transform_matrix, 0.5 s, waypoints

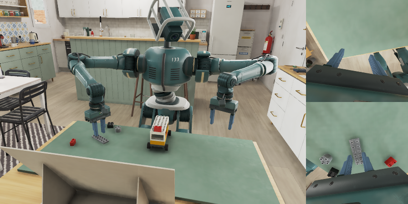R 464 -249 53, 0 0 -100, 88 -47 0, 29. L 359 310 108, -1 1 -100, -44 -90 0, 75. Base. Camera 1256 174 546, -91 -19 -36, -21 98 1
right matrix: 0.475 0.880 0.004 0.464 0.880 -0.475 0.005 -0.249 0.006 0.001 -1.000 0.053; gripper: 0.029
left matrix: 0.900 -0.436 -0.007 0.359 -0.436 -0.900 0.007 0.310 -0.009 -0.004 -1.000 0.108; gripper: 0.075
base: 0.000 0.000 0.000

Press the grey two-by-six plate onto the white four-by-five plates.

right matrix: 0.478 0.879 0.005 0.464 0.879 -0.478 0.004 -0.248 0.006 0.003 -1.000 0.047
left matrix: 0.900 -0.436 -0.007 0.359 -0.436 -0.900 0.008 0.310 -0.010 -0.004 -1.000 0.108
